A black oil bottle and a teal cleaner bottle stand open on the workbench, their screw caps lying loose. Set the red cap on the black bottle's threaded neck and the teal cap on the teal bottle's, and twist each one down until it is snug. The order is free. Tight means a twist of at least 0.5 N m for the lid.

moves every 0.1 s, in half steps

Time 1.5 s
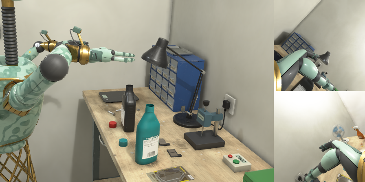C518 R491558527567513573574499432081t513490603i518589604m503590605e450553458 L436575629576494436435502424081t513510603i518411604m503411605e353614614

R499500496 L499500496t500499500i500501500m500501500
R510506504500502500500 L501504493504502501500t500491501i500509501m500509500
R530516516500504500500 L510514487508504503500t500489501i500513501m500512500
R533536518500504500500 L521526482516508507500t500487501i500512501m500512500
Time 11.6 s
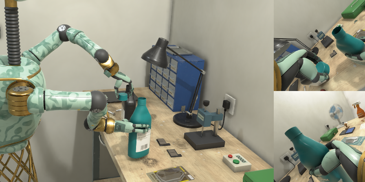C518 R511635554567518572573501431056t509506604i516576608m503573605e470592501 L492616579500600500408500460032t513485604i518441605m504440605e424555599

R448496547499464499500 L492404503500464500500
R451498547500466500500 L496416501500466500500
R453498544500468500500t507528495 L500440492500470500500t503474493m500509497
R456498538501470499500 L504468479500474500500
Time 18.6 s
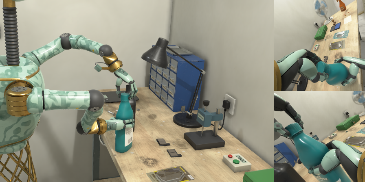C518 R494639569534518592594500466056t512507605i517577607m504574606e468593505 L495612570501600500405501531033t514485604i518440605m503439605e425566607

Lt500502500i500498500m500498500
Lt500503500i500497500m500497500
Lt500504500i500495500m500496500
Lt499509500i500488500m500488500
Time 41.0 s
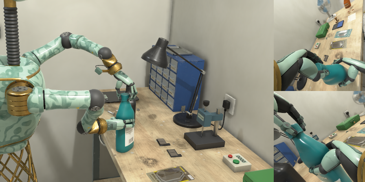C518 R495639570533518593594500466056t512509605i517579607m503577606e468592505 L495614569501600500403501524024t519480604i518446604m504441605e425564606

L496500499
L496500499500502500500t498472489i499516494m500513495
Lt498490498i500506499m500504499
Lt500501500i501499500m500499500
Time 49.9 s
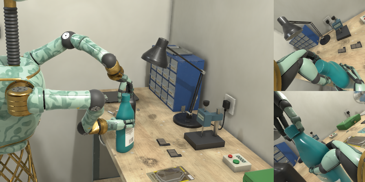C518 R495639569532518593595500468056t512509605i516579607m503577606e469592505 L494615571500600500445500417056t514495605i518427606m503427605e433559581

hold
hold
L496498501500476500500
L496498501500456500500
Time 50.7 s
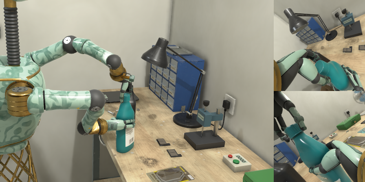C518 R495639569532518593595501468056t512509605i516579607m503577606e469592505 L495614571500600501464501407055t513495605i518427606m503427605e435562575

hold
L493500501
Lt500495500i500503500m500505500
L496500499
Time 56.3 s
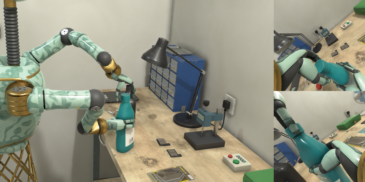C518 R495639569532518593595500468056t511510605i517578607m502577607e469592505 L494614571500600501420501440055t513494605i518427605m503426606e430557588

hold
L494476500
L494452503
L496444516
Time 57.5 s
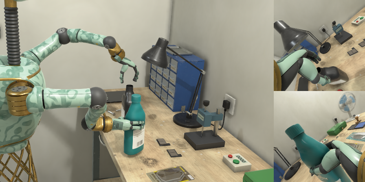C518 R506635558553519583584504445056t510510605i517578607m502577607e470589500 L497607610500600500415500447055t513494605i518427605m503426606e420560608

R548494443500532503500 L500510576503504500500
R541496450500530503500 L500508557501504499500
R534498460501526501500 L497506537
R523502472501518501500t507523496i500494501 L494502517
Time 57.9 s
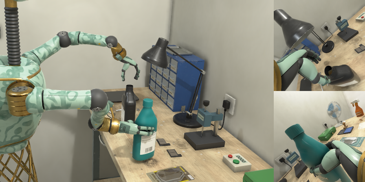C518 R517635548569520570570506429056t510510605i517578607m502577607e471589496 L498609622500600500414500449055t513494605i518427605m503426606e420565612

R511508480501510501500
R503514489
R499516493
hold
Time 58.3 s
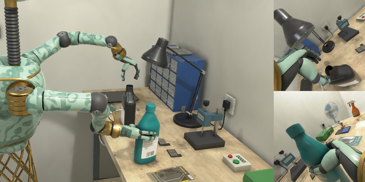C518 R518638546570520568568507427056t511510605i517579607m503577607e471592496 L498609622500600501414501449055t513494605i518427605m503426606e419565612

hold
hold
hold
hold
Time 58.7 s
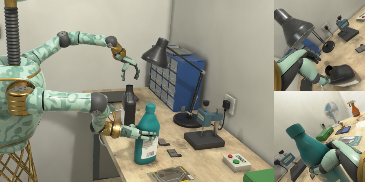C518 R518639546570520568568507427056t511510605i517579607m503577607e471592497 L498609622500600501414501449055t513494605i518427605m503426606e419565612

R494496497 L494500494
L493500493
hold
hold
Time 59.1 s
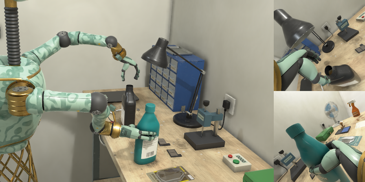C518 R518639546570520568568507427056t511510605i517579607m503577607e471592497 L498609621500600501414501449055t513494605i518427605m503426606e419565612

hold
R496498496 L494518494t500501500
R496500496 L494534494
R497500497 L494540494
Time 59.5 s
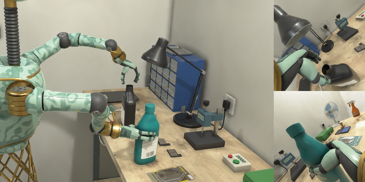C518 R518639546570520568568507427056t512510605i517579607m503577607e471592497 L498614621500600501414501449056t513495605i518427605m503426606e420566613

R497502497 L496540496
L496536496
R499502499 L497532497
L497518497
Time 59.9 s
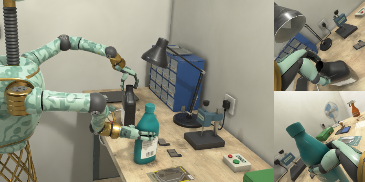C518 R518639546570520568568506427056t514510605i517579607m503577607e471592497 L497621621500600501414501449056t513495605i518427605m503426606e421569614

hold
hold
Rt501523496i499493501m501485498
R499496496
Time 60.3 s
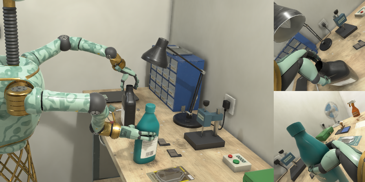C518 R518639546570520568569506427056t514509605i517579607m504577606e471592497 L497621621500600501414501449056t513495605i518427605m503426606e421569614

hold
hold
R497498497 L494498494500500500500
hold
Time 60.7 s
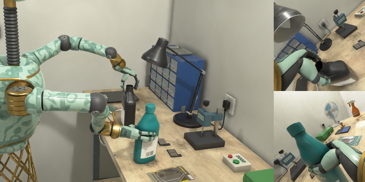C518 R518639546570520568568507427056t514509605i517579607m503577606e471592497 L498621621500600501414500449056t513495605i518427605m503426606e421569614

R496496496
hold
hold
hold
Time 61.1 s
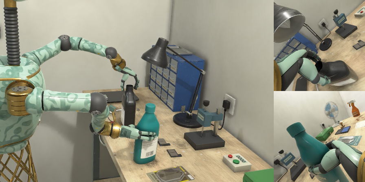C518 R518639546570520568568507427056t513509605i517579607m503577606e471592497 L498621621500600500414500449056t513495605i518427605m503426606e421569614

hold
R497500497t500513499i500496501m500492500 Lt500495500i500506500m500505500
Rt500501500i500499500m500499500
Rt500499500i500501500m500501500 Li500506500m500505500
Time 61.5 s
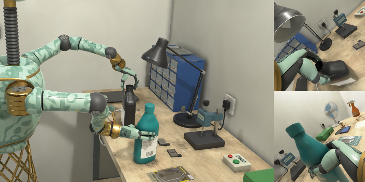C518 R518639546570520568568507427058t513508605i517579607m503577607e471592497 L497621621500600501414501449049t513492605i518431605m503430606e421569614

R499500496t501499500i500502500m500503500 Lt500496500i500505500m500505500
Rt501499500m500505500 Lt500496500i500505500m500506500
Rt501492500i500504499m500508500 Lt500496500i500505500m500506500
Rt501482497i500507498m500510499 Lt500496500i500505500m500506500
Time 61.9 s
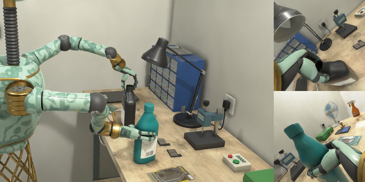C518 R518639546570520568568507427066t513502605i517580607m503582607e471592497 L497621621500600500414500449038t513488605i518437605m503436606e421569614

Rt501481496i501508498 Lt500496500i500504500m500506500
Rt501486495 Lt500496500i500499500m500506500
Rt501492496 L496500496t500496500m500506500
Rt500497498 Lt500495500m500500499
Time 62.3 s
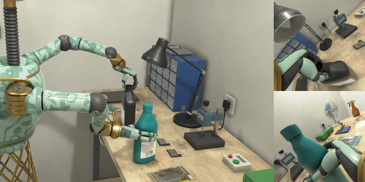C518 R518639546570520568568507427081t514483600i518588605m503589606e471592497 L498621621500600501414501449031t513483605i518437605m503442606e421569614

Rt500503502i500501500 Lt500497500i500502500m500503499
Rt499506504 Lt501487497i500510498m500507497
Ri500501500 Lt502479493i499516496m501512496
Rt499505502 Lt502475491i499516495m501513495
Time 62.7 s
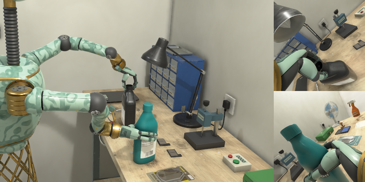C518 R518639546570520568568507427081t513487602i518588605m503589606e471592497 L498621621500600501414501449027t513481604i518441605m503441605e421569614

Rt500502501 Lt502482495i499511498m501510497
Lt502481495m501511497
Lt502479493i500513497m501512496
Lt502476492i500515496m501513496
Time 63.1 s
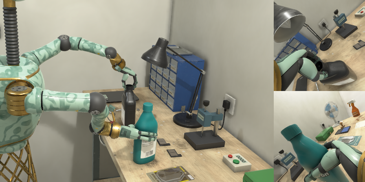C518 R517639546570520568568507427081t513489603i518589604m503589606e471592497 L497621621501600501414501449027t513480604i518441605m503441606e421569614

hold
Rt500502501
Lm501513495
R492498489
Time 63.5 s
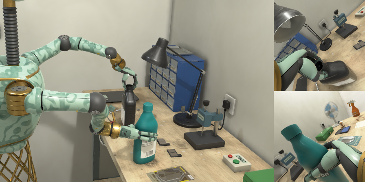C518 R517639546570520568568507427081t513489603i518589604m503589606e471592497 L498621621501600501414501449026t513480604i519441605m503441606e421569613

R475496475
R458492458
R446488449t501500500 L494500494
R439486451500498500500t500499500
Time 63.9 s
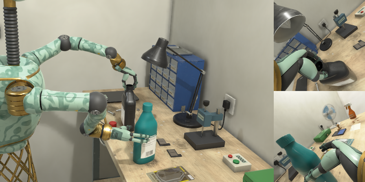C518 R508637537570521568569507428081t513490603i518589604m503589606e472590491 L498621621501600501414501449026t513480604i519442605m503442606e421569614

R431488462499490499500
R429492483500480497500
R432496511501472496500
R436502533500466497500
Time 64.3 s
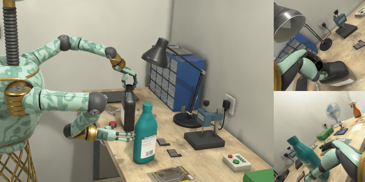C518 R493635537558519579580505440081t513489603i518589604m503589606e472589490 L497621621501600501414501449026t513480604i519442605m503442606e421569614

R445504541500464497500
R458502545500464497500
R472502548500462497500
R487502552500462497500
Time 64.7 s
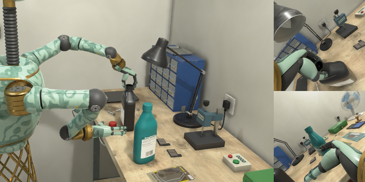C518 R484636548534519592593503465081t513489603i518589604m503589606e471589495 L497621621501600501414501449026t513480604i519442605m503442606e421569614

R503502559500464497500
R513500564500466497500
R517500562500466497500
R518500552500472497500
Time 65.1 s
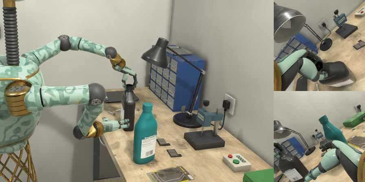C518 R486636563510518598599501490081t513489603i518589604m503589606e470585498 L498621621501600501414501449026t513480604i519442605m503441606e421569613

R514500540499480499500
R508500523500486500500
hold
R500498497
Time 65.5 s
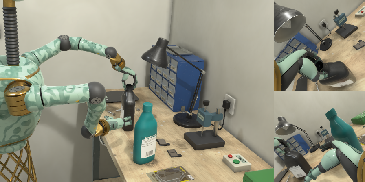C518 R488637568501518598600501498081t513489603i518589604m503589606e470584500 L497621621501600501414501449026t513480604i519442605m503442606e421569613

hold
hold
hold
hold
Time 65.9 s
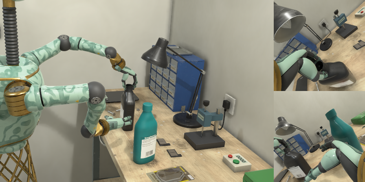C518 R488636568502518598600501498081t513489603i518589604m503589606e470584500 L497621621501600501414501449026t513481604i519442605m503442606e421569613

R500502497
hold
R500500497
Lt503475492
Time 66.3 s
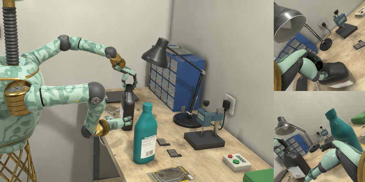C518 R488637568502518598600501498081t513489603i518589604m503589606e470584500 L497621621501600501414501449026t513481604i519442605m503442606e421569613

hold
L497502494
L494488494
L493470493
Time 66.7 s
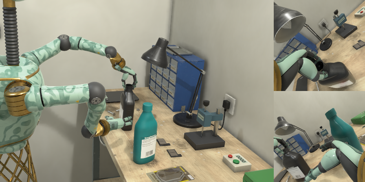C518 R488637568502518598600501498081t513489603i518589604m503589606e470584500 L497620621500600501414500449026t513480604i519442605m503442606e421569613

L486454477499504499500t503478493i498513496m501511496
L473450453500510500500t503476492i498514495m501511496
L466458426501516499500
L466476409500522500500t501475491
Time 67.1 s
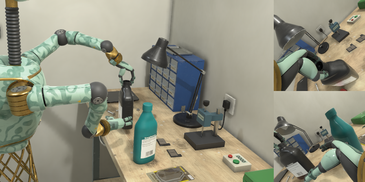C518 R489637568502518598600501498081t513489603i518589604m503589606e470584500 L494613612500600501411501455026t515481604i518442605m503443605e416563614

L472492412500522500500
L479502422500520500500
L487510442499516501500
L492516463499510501500t500476492
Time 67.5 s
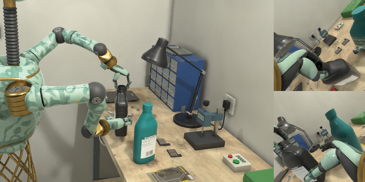C518 R488637568502518598600501498081t513489603i518589604m503589606e470584500 L489613596500600501405500469026t515480604i518441605m503442606e416560612

L493520479500506500500
R494500500 L493522487
R496502518 L493520490
R497506540 L493518493t499476492
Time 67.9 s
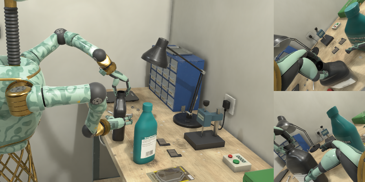C518 R489637571502518598600501498081t513489603i518589604m503589606e470585501 L489620593500600501404500472026t515480604i518441605m503442606e417562612

R497510554 L493512496
R499510561 L496502496
R499510561501500499500
R500510559
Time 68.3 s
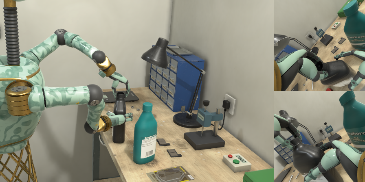C518 R489640585502518598600500498081t513489603i518589604m503589606e466590510 L489621593500600501404500472026t514480604i518441605m503442606e418562612

R501510552
R499508541
R497504523
Lt499476492
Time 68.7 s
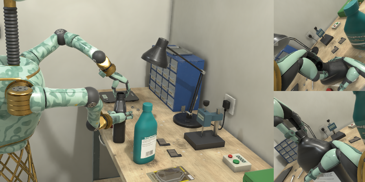C518 R489642593502518598600500498081t513489603i518589604m503589606e463595516 L489621593500600501404500471026t514480604i518441605m503442606e418562612

hold
hold
Rt500502500i500494501m500497499
Ri500492501m500495499
